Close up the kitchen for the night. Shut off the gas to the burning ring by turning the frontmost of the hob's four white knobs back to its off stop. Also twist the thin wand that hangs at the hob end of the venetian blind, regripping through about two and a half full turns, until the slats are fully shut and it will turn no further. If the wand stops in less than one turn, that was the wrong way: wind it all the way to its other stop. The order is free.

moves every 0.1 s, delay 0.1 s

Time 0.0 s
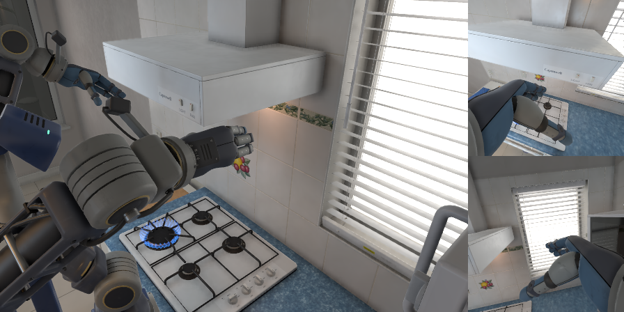C528 R491556371498545589596476514081t513490603i518589604m503590605r489590602e412602317 L425562446571564472478483404081t513510603i518411604m503411605r489410602e375599394

hold
Rm500499500
Ri498500500m500484499r500491501
Ri496500500m500463488r500464495
Ri496500500m501452468r502446473
Ri497500500m502462463r502455456
Rm502482471r502477459
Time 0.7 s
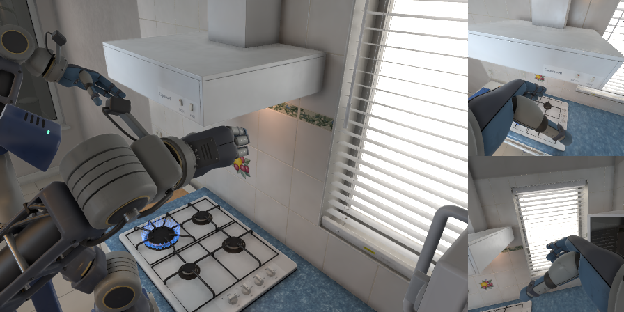C528 R491556371498545589596476514065t513490603i514589604m504546586r490545590e412602317 L425563446571564472478483404081t513510603i518411604m503411605r489410602e375599394

hold
Rm500498494r500500493
Rm500500496r500500497
R499497500 L499497500
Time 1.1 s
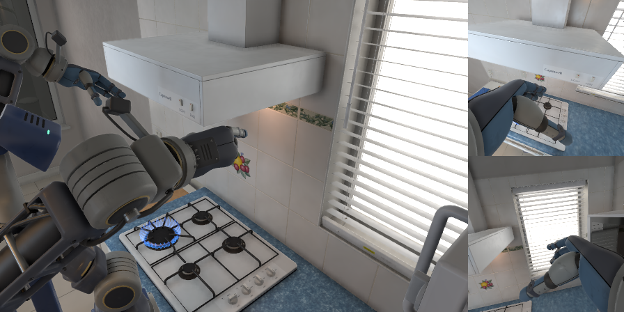C528 R491556370498545589596476514060t513489603i513589604m505536565r491533557e412602317 L425563446571564472478483404081t513510603i518411604m503411605r489410602e375599394

R499490500e500491500 L499490500e500491500
R500482500e500482500 L500482500e499482499
R500476499e500477500 L500476499e500477500
R499474499e502477501 L499474499e503476502
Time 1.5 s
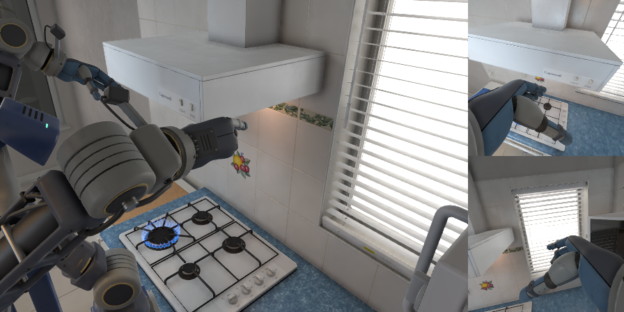C528 R491550371498545589596476514061t513489603i513589604m505537563r491533556e413596318 L425557446571564472478483404081t513510603i518411604m503411605r489410602e375593394

R499475499e502478501 L499475500e503477502
R499479500e500479500 L499479500e500479501
R500481500e499481499 L499481499e498481499
R499486499e496483498 L499486499e495484495
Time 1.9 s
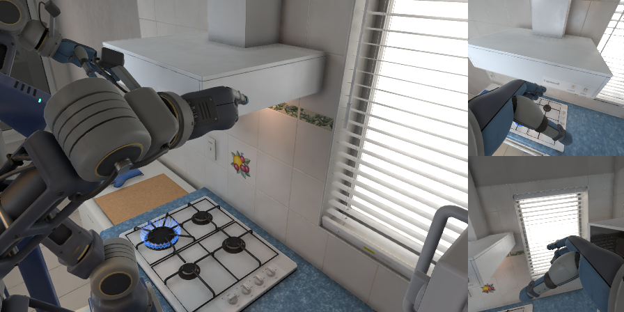C528 R491540371498545589596476514061t513489603i513589604m505537563r491533556e413586318 L425547446571564472478483404081t513510603i518411604m503411605r489410602e376583395

R499494499
hold
hold
hold
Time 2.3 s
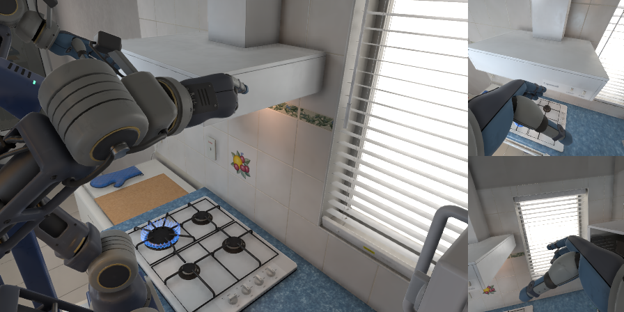C528 R491538371498545589596476514061t513489603i513589604m505537563r491533556e412584317 L425545446571564472478483404081t513510603i518411604m503411605r489410602e375581393

hold
R505513510496502503500t500506501i499494501
R511528520492503507500t500512501i499489501
R514538527489504509500t500513501i500486501 L500499500
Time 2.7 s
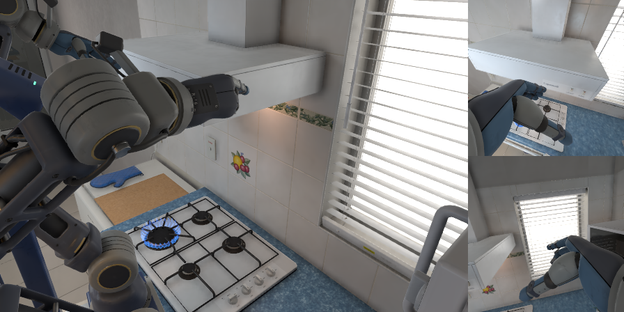C528 R492542373498548588597480513056t513492604i513585605m505537563r491533556e412583320 L425544446571564472478483404081t513510603i518411604m503411605r489410602e375581394

R515541529488504509500t500513500i500487500
R514542531489504510500i500494500
R513543531489504510500t500511500i500489500m500500499r500500499
R512543531489504509500t500505500i500496500r500501500
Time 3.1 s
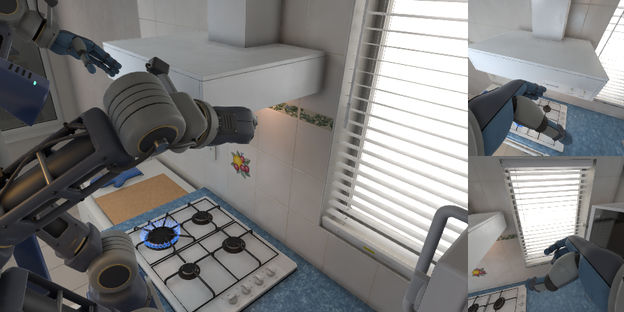C528 R499560386495561579600497509035t513506604i513572605m505537563r491533556e412581328 L425544446571564472478483404081t513510603i518411604m503411605r489410602e375581394

R511543531490504509500t500513499i501488499r500500499
R510544531491503509500t499500500i500501500r500500501
R509544531491503509500t500498500m500500501
R508544531492502509500
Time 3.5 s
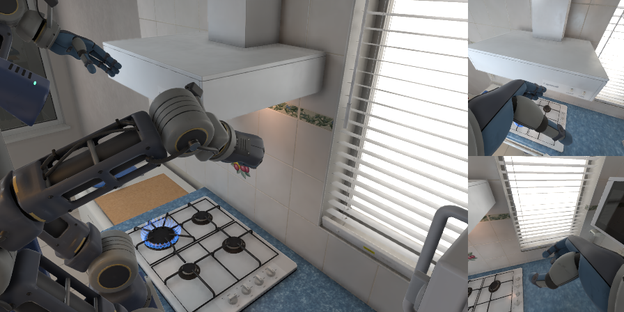C528 R504580399489571569599511504023t512515604i513564605m505537562r491534555e415577336 L425544446571564472478483404081t513510603i518411604m503411605r489410602e375581394

R507544531493501508500
R506544531494501507500t500499500
R504545530495501507500r500500499
R503545530496500506500
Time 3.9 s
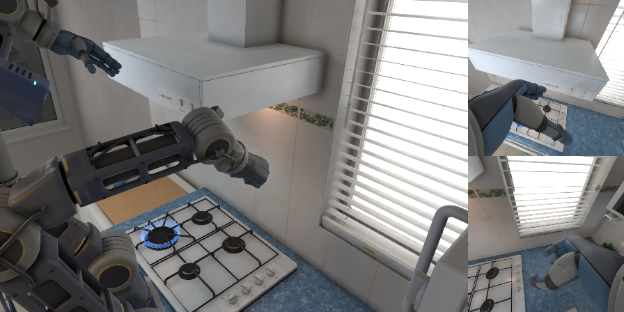C528 R507600413482576562597524500029t513511604i513568605m505537563r491534556e422573342 L425544446571564472478483404081t513510603i518411604m503411605r489410602e375581394

R502545530496499505500
R501546530497499505500
R500546529498498504500
R499546528499497503500
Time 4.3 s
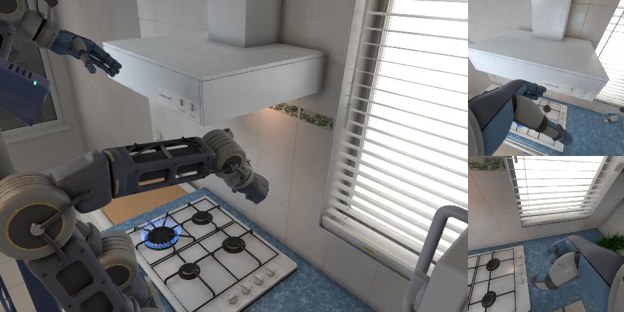C528 R508620426474577558595532499029t512510604i513568605m505537563r491534555e433569347 L425544446571564472478483404081t513510603i518411604m503411605r489410602e375581394

R498546527500496503500
R497547526501496502500
R496548525501495501500
R495549524502494500500
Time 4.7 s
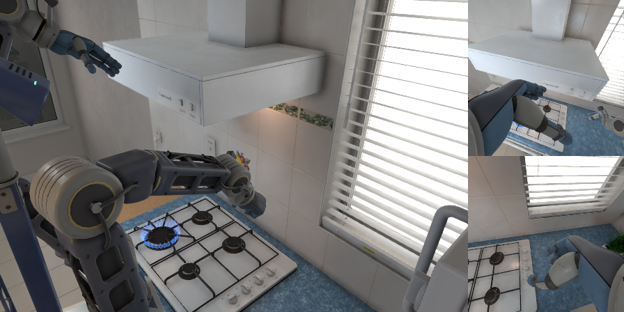C528 R507641438468577556593535505029t512510604i513568605m505537563r491534555e450566353 L425544446571564472478483404081t513510603i518411604m503411605r489410602e375581394

R495549523503494499500
R495545520504494499500
R495541517504494499500
R494543515504493498500
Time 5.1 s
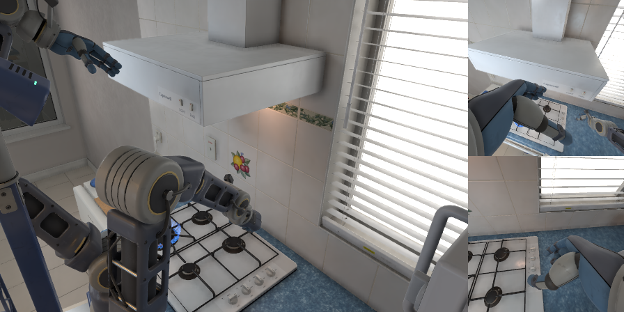C528 R506661448463574556593534516029t512510604i513568605m505537563r491534555e470568362 L425544446571564472478483404081t513510603i518411604m503411605r489410602e375581394

R493548515505492497500
R494552512505491496500e535520544
R495553509506490495500e537526545
R496554506507490495500e541533544
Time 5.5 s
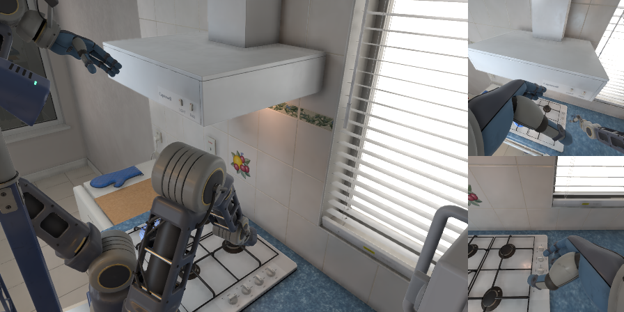C528 R503683454459572556591528530029t512510604i513568605m505537563r491534555e486577380 L425544446571564472478483404081t513510603i518411604m503411605r489410602e375581394

R497554503507490495500
R499554499507489494500
R501554495507488493500
R503551491508489493500
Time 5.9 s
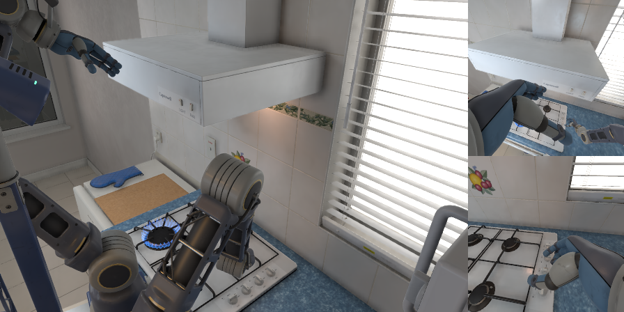C528 R502707455456571556587517547029t512510604i513568605m505537563r491534555e506597396 L425544446571564472478483404081t513510603i518411604m503411605r489410602e375581394

R505547488507490493500
R506541487506491494500
R506533487505492495500e523541506
R504522490504494496500
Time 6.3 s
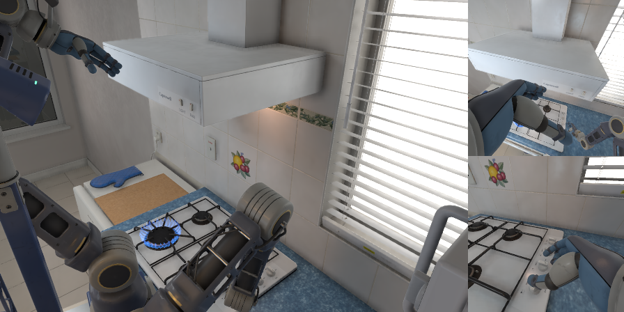C528 R504727450454569556580504560029t512510604i513568605m505537563r491534555e520618401 L426544446571564472478483404081t513510603i518411604m503411605r489410602e375581394

R502510495
R501503498
hold
hold
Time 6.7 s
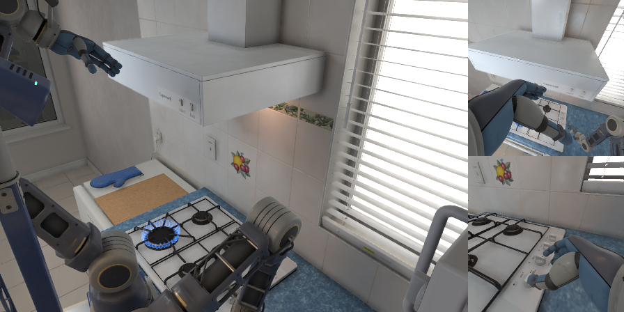C528 R505732448454569556577500564029t512510604i513568605m505537563r491534555e522622401 L426544446571564472478483404081t513510603i518411604m503411605r489410602e375581394

hold
hold
hold
R498498499
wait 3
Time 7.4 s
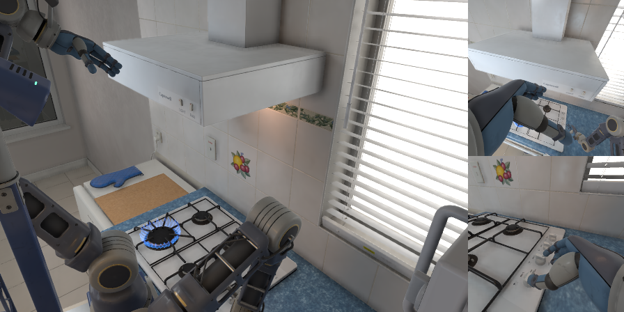C528 R505731448454569556577500564029t512510604i513568605m505537563r491534555e522622401 L426544446571564472478483404081t513510603i518411604m503411605r489410602e375581394

R495512505
R491526511
R489530512
R491527509
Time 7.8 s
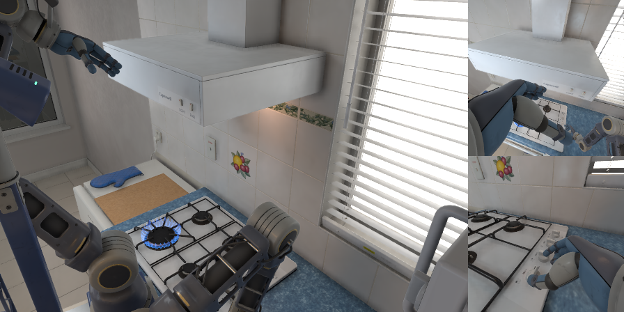C528 R502740452454569556577500564029t512510604i513568605m505537563r491534555e522631406 L426544446571564472478483404081t513510603i518411604m503411605r489410602e375581394

R493522506
R495516504
R497509502
hold
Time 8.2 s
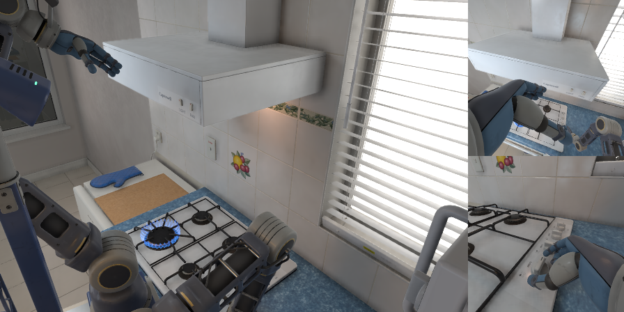C528 R500748454454569556577500564029t512510604i513568605m505537563r491534555e522639409 L426544446571564472478483404081t513510603i518411604m503411605r489410602e375581394

hold
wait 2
Rt500505500i500495500
hold
Rt500505500i500495500
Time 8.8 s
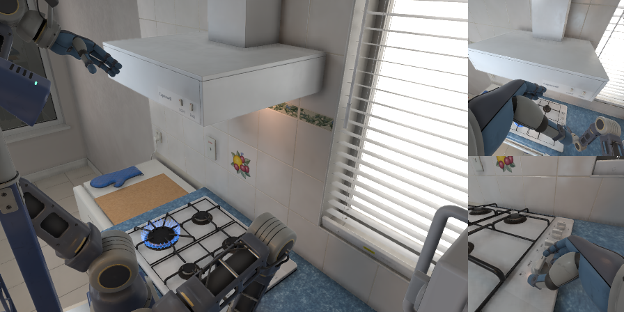C528 R500748454454569556577500564025t513513604i513565605m505537563r491534555e522639409 L425544446571564472478483404081t513510603i518411604m503411605r489410602e375581394

Rt500504500i500495500
Rt500504500i500495500
Rt500504500i500500499
Rt500504500i500501500
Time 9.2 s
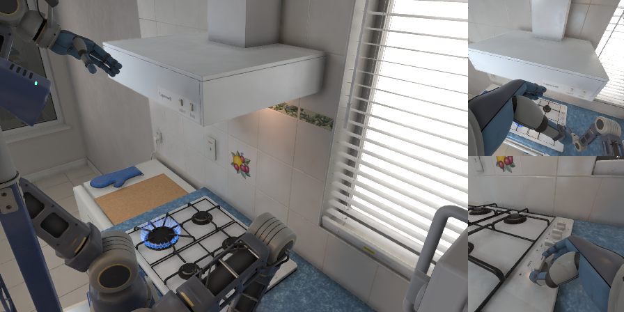C528 R500748455454569556577500563019t513518604i513562605m505537563r491534555e522639409 L426544446571564472478483404081t513510603i518411604m503411605r489410602e375581394

Rt500504500
Rt500504500
Rt501506499i501493499m500500499
Rt501518494i502480495m500500497r500500498
Rt503530488i504469489
R500499500500501499500t504532486i505468487m500500497r500500497
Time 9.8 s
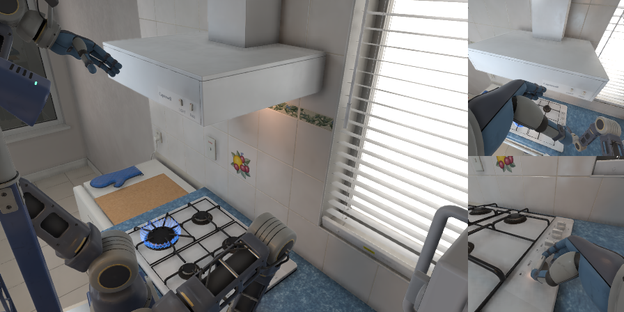C528 R500748454454569555577500564015t513521604i514561605m505537560r491534554e522639409 L425544446571564472478483404081t513510603i518411604m503411605r489410602e375581394

R499498499500506499500t504533485i504467486m500500497
R498498500501512500500r500500498e494502508
R498499499501520500500m500500497r500500498
R497499498500526500500r500500498
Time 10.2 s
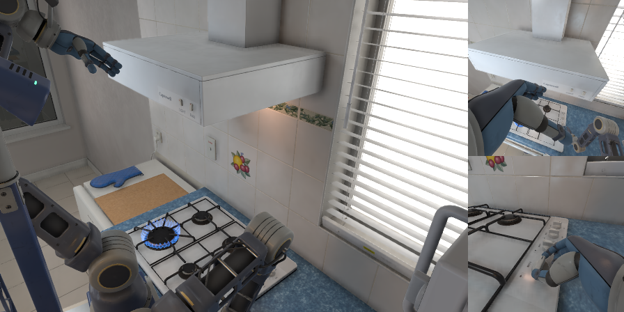C528 R500748455465569563587500549015t512522604i513561605m505537557r491534551e520641412 L425544446571564472478483404081t513510603i518411604m503411605r489410602e375581393

R497499498500528500500
R497499498500528500500i505468487m500500498r500501498
R497499498500529500500
R497499498500529499500
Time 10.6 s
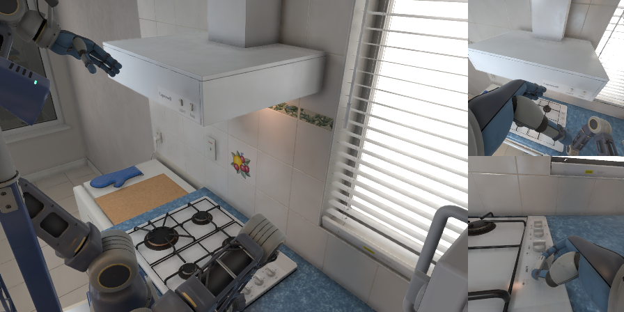C528 R500748455493569572600500509015t512521604i512560605m505537555r491534549e516647417 L425544446571564472478483404081t513510603i518411604m503411605r489410602e375581393

R497499498500528499500m500500498r500501498
R497499498500528500500
R497499499500529500500
R497499499500529500500
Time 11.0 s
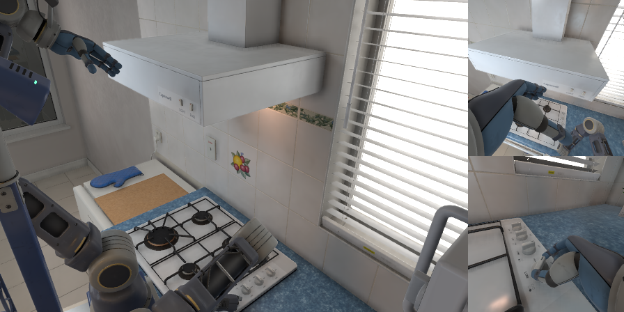C528 R499748455524569568595500468015t512521604i512560605m505537553r491535547e512654421 L425544446571564472478483404081t513510603i518411604m503411605r489410602e375581393

R497499499500528500500e487510510
R497500499500528500500e482502513
R497499500500529500500e477499515
R497499500500528500500e482501511
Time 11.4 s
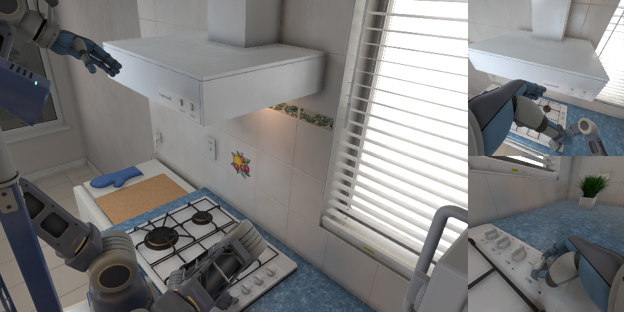C528 R499748455550569553573500432015t513520604i512559605m505537553r491535547e504657427 L425544446571564472478483404081t513510603i518411604m503411605r489410602e375581394

R498499499500521500500e486500508
R499499499500514500500e488496507
R499499499500507501500
R499500498500503501500
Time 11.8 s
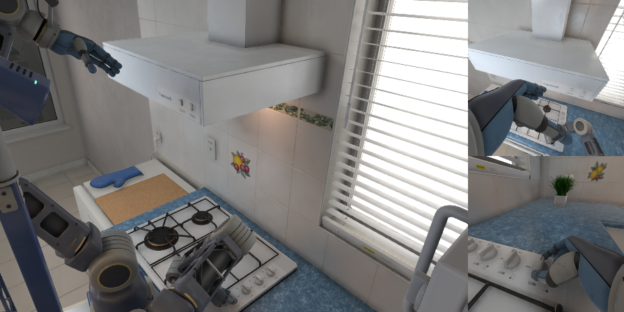C528 R499748455560569540556500417015t511520604i512559605m505537553r491535547e499657429 L425544446571564472478483404081t513510603i518411604m503411605r489410602e375581393

R500500498
hold
Rt505527491i504477492m500501500r500501500
Rt501510498i501492498m500501500r500501500
R500499498t500499500i500501500m500499500r500499500
Rt500497500i500503500m500499500r500499500
R500497498t500496500i500505500
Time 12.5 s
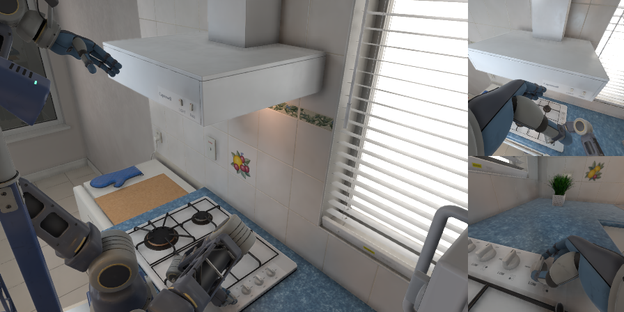C528 R499748455560570539555500416018t511518605i512561605m505537553r491536547e499657429 L425544446571564472478483404081t513510603i518411604m503411605r489410602e375581394

R500488498500499500500t501490499i500510500m500500504r500499504
R500477499501497499500t501490499i500507500m500500505
R504466500501496499500t501494500i500503500m500500507r500499506
R509458502501495500500t501499500m500500505r500500505
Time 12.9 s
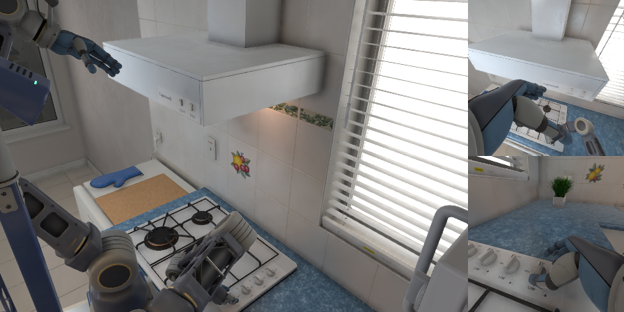C528 R499741454559569541557500418031t512509604i512569605m505536557r491534551e501648428 L425544446571564472478483404081t513510603i518411604m503411605r489410602e375581394

R516453505501495500500t500502500m500500504r500500504
R522452506501495500500t500502500e515457480
R525452507501494500500e516458476
R527453508501494499500m500500501e514459474
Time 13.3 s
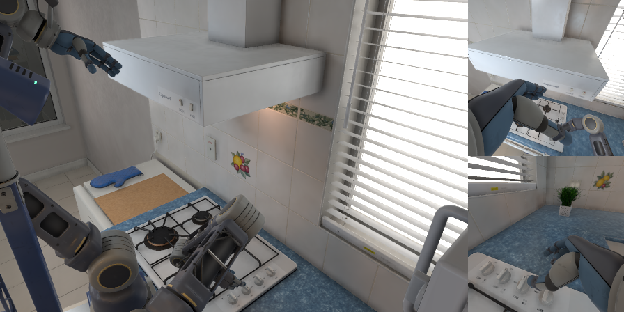C528 R507721457556569547563501423030t512510604i512568605m505536562r491534555e507629420 L425544446571564472478483404081t513510603i518411604m503411605r489410602e375581394

R528454508501494499500
R528455508502494499500
R528455508503494499500
R528455507503494499500
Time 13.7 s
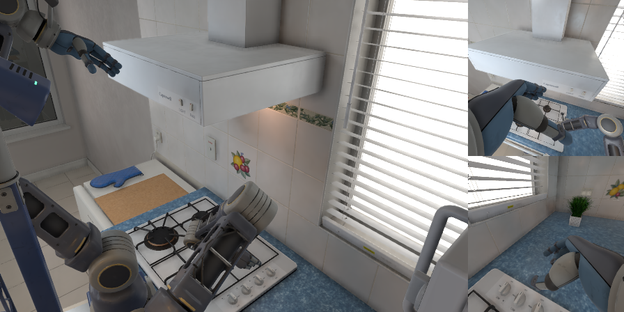C528 R519701461552567553570502429030t512510604i512568605m505536562r491534555e510612407 L425544446571564472478483404081t513510603i518411604m503411605r489410602e375581394

R529455507503494499500e505469468
R528454507503494498500e504472468
R528454506503494498500e501473468
R527454506504494498500e498474469
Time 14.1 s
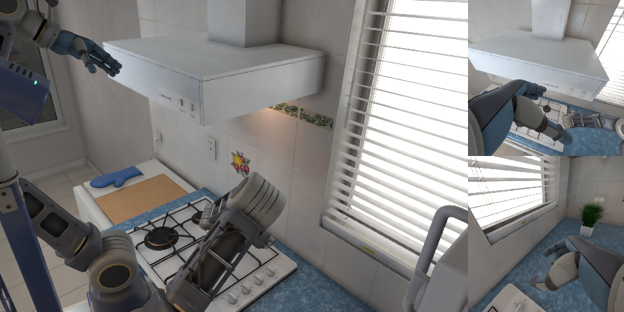C528 R532682464548564561576504436030t512510604i512568605m505536562r491534555e511599393 L426544446571564472478483404081t513510603i518411604m503411605r489410602e375581394

R527454505504494498500e496476469
R527454505505493498500e495478470
R526453504505493497500e494480471
R526453503505493497500e494482473
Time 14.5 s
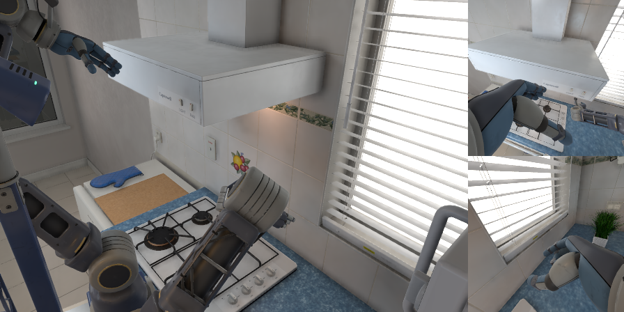C528 R544662467543558569583505444030t512510604i512568605m505536562r491534555e509590380 L426544446571564472478483404081t513510603i518411604m503411605r489410602e375581394

R525453503506493497500e493485474
R525452502506493496500e493487476
R525452502506493496500e494489478
R526453501506493496500e495491480
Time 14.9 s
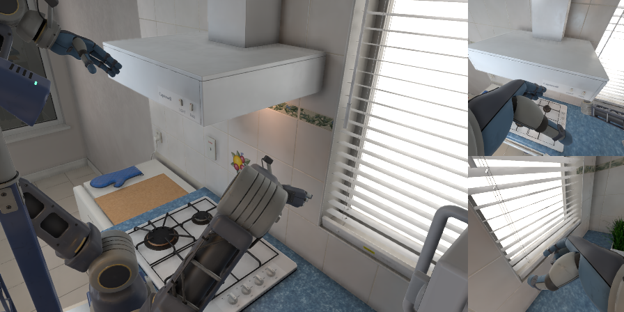C528 R555641469539550577588505453030t512510604i512568605m505536562r491534555e506584370 L425544446571564472478483404081t513510603i518411604m503411605r489410602e375581394

R526453501506493496500e496493482
R526453501507492496500e498495484
R526453501507492496500e501497486
R526455500507493495500e504500488
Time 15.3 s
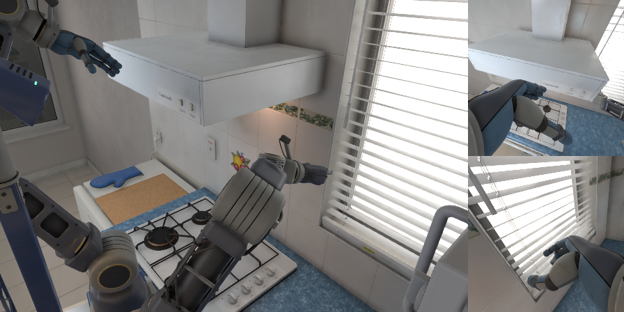C528 R567621470532541586593503464030t512510604i512568605m505536562r491534555e505581363 L426544446571564472478483404081t513510603i518411604m503411605r489410602e375581394

R526458500507493495500
R525462500506493496500
R522468500505495496500
R517475500504496497500
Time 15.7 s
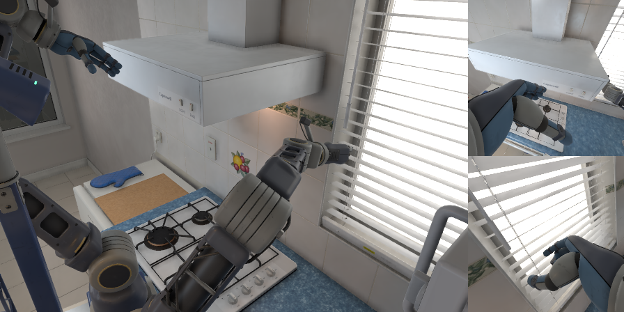C528 R578603470525531592596500474030t512510604i512568605m505536562r491534555e507583360 L426544446571564472478483404081t513510603i518411604m503411605r489410602e375581394

R510485500503497498500
R504493499
hold
hold
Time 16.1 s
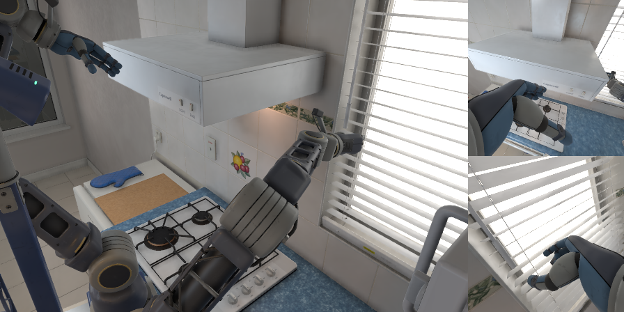C528 R582598470523527593597498477030t512510604i512568605m505536562r491534555e509584360 L426544446571564472478483404081t513510603i518411604m503411605r489410602e375581394

hold
R502499507507495500500t500512500i500488500
R506499515513490500500t501509500i501492500m500500499
R509499517515489500500t500504500i500496500m500501500
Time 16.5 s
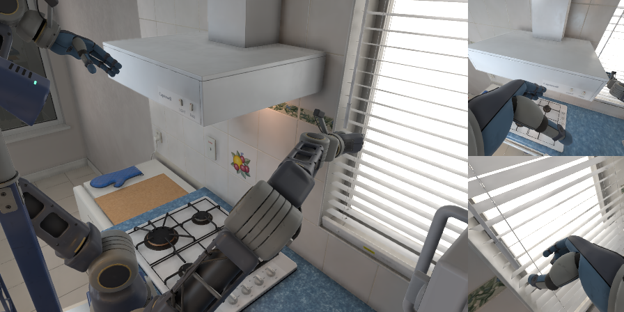C528 R584598474516518597599500484019t512517604i512561605m505536562r491534555e514588360 L425544446571564472478483404081t513510603i518411604m503411605r489410602e375581394

R507498518516489500500t500503500i500496500m500501500
R506499518516488500500m500500501
R505499519516488500500t500503500
R504499519517489500500
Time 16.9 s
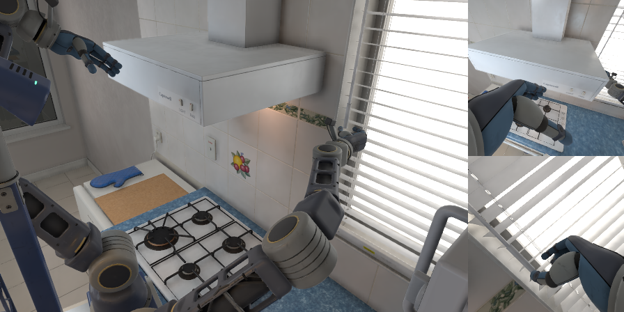C528 R586597482499495600600502501015t512519604i513558605m505537563r491534555e531606360 L426544446571564472478483404081t513510603i518411604m503411605r489410602e375581394

R503499519516489500500t501513497i502486496m500500498r500500499
R502500517513491500500t500502500i500499500m500500499r500500501
R500500515510493500500t501508498i501491498m500500499r500500499
R499500509506496500500t500496502i499507502m500500501r500500501
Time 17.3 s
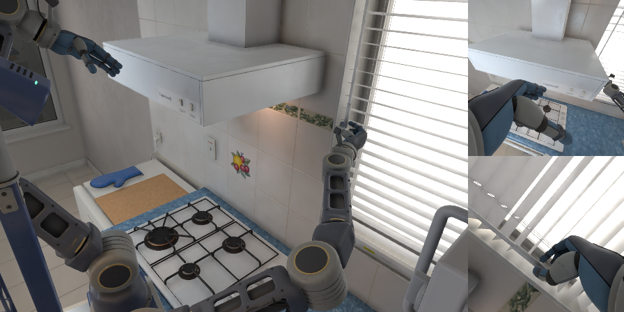C528 R588597490486476596599501515006t513525603i513552604m505537561r491534555e540627368 L426544446571564472478483404081t513510603i518411604m503411605r489410602e375581394

Rt500497501
Ri499507501
hold
Rt500505500i500495500
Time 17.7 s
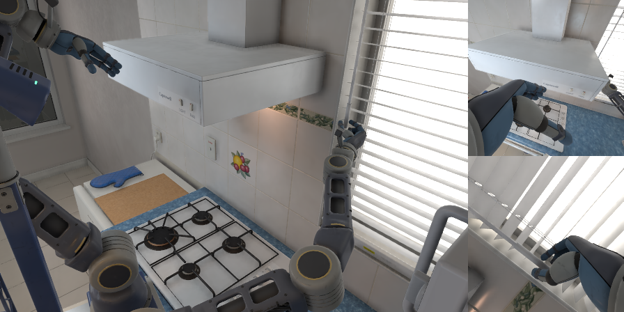C528 R587597491484474595599500516012t513523604i513557605m505537562r491534556e540629369 L425544446571564472478483404081t513510603i518411604m503411605r489410602e375581394

Ri500495500
hold
Rt500504500
Rt500504500i500499500
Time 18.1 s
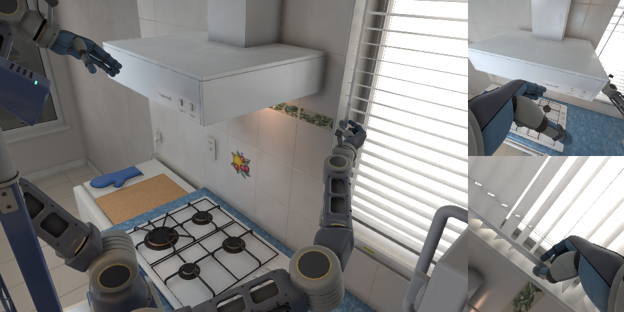C528 R588597491484474595599500516004t513528604i513554606m505537562r491534556e540629369 L426544446571564472478483404081t513510603i518411604m503411605r489410602e375581394

hold
Rt500504500
Rt499504500
Rt499504500
Rt500505498i501492498
Rt502515493i503481493m500500498r500500498
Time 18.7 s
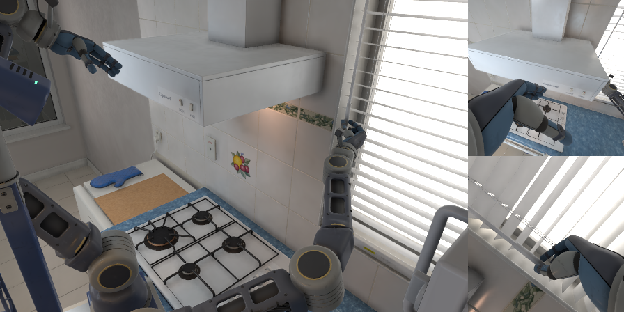C528 R588597491484474595599500516000t513532605i513553606m505537562r491534556e540629369 L426544446571564472478483404081t513510603i518411604m503411605r489410602e375581394

Rt504525487i506472487m500500497
R498499499500501500500t504527485i506472485r500500497
R496499501500507499500t502520490i504481491m500500497
R494499503500513499500t501515493i503486493m500500497r500500498e498499505
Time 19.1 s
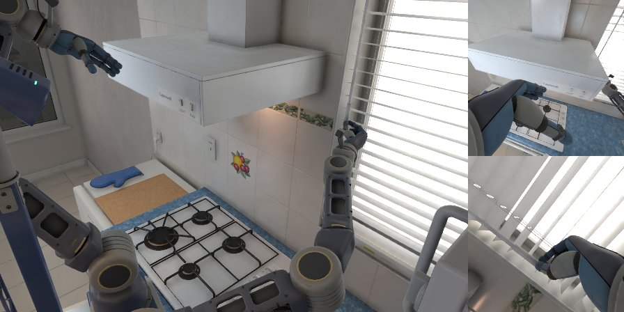C528 R588597490489474596599500511000t514536603i514545603m506537559r491534553e540629368 L426544446571565472478483404081t513510603i518411604m503411605r489410602e375581394

R493499504500520500500t500509496i501493497r500500498e496497512
R492499505500525500500t499503499i500499500m500500498r500500498e492494520
R493499505500527500500t499502499i498500500m499500500r500501499e489492527
R494499505500527500500m500500501e486492534
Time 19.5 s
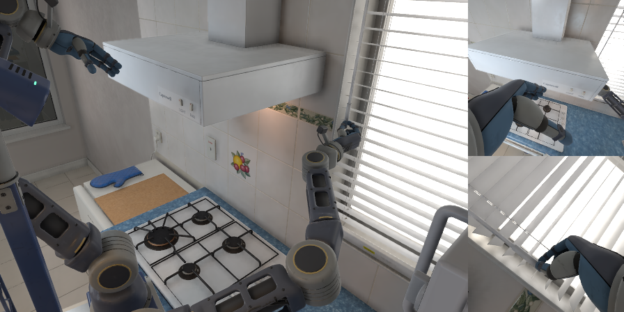C528 R587597490522474594597500478000t514535603i514546604m505537557r491534551e538627375 L425544446571565472478483404081t513510603i518411604m503411605r489410602e375581394

R494499504500528500500r500500501e483495539
R495499504500528500500m500500502
R496499504500528500500
R497499504500528500500
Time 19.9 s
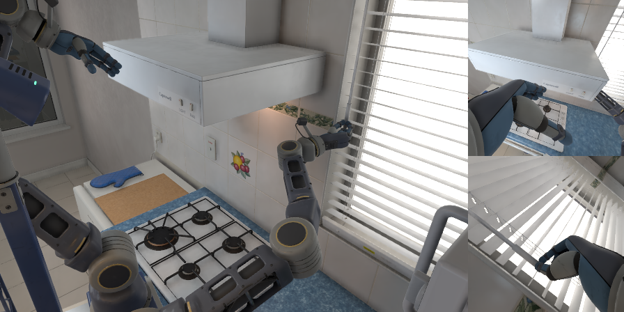C528 R586597491557474578581500441000t514534603i514546604m505537559r491534552e530625391 L425544446571564472478483404081t513510603i518411604m503411605r489410602e375581394

R498499504500527500500
R499499504500526500500
R500499503500521500500
R501499502500515501500
